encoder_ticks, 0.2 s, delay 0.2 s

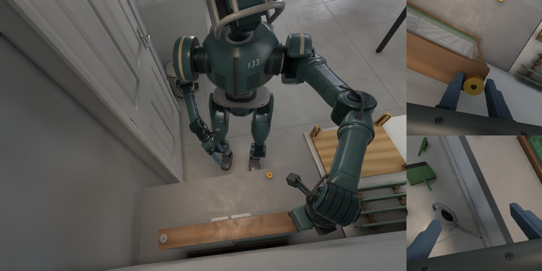R joints -27 18 -18 122 -145 51 -90, 292 -73 46, 42 60 -68, 83 5 56, 110. L joints 107 23 -92 45 -82 105 -128, 604 239 435, 0 0 -100, -50 87 0, 36. Torso joints 485. Base. Camera 709 75 1076, -44 -22 -87, -18 97 -16
1736,2253,1843,3434,401,2625,1020,110,3268,2310,996,2560,1119,3237,596,36,485,0,0,2048

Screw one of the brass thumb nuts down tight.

1736,2253,1842,3431,402,2623,1019,110,3282,2311,957,2560,1153,3222,1236,36,486,0,0,2048
